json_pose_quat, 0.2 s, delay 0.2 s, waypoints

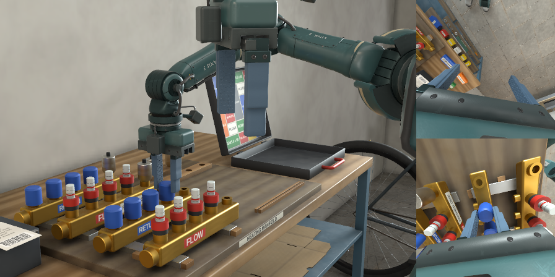R 515 -307 107, 0 0 -100, -72 70 0, 33. L 504 230 362, 0 0 -100, 0 100 0, 110. Base. Camera 660 817 480, -20 -95 -24, -98 20 0
{"right": {"position": [0.515, -0.307, 0.107], "rotation": [0.002, 0.390, -0.921, 0.001], "gripper": 0.033}, "left": {"position": [0.504, 0.230, 0.362], "rotation": [0.000, -0.001, 1.000, 0.000], "gripper": 0.110}, "base": [0.000, 0.000, 0.000]}

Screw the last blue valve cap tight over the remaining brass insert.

{"right": {"position": [0.516, -0.307, 0.106], "rotation": [0.001, 0.397, -0.918, 0.002], "gripper": 0.043}}
